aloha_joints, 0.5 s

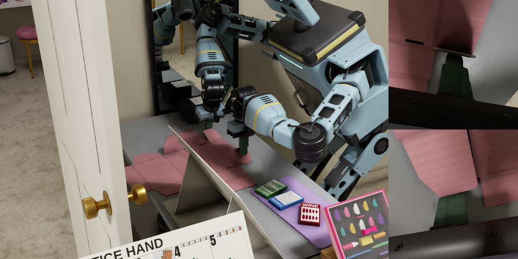R joints 143 11 -136 107 98 -62 -12, 460 -139 15, 4 -29 -96, 99 10 1, 0. L joints 96 36 -73 120 73 -102 -2, 421 135 52, 0 2 -100, -99 -16 0, 0. Torso joints 352. Base. Camera 1030 1490 875, -27 -85 -44, -95 32 -3
[1.676, 0.626, -1.280, 2.092, 1.274, -1.780, -0.029, 0.00, 2.489, 0.191, -2.381, 1.863, 1.717, -1.080, -0.203, 0.00, 0.352, 0.000, 0.000, 0.000]

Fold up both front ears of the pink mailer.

[1.584, 0.601, -1.284, 2.055, 1.178, -1.621, -0.058, 0.00, 2.489, 0.191, -2.380, 1.863, 1.716, -1.080, -0.203, 0.00, 0.352, 0.000, 0.000, 0.000]
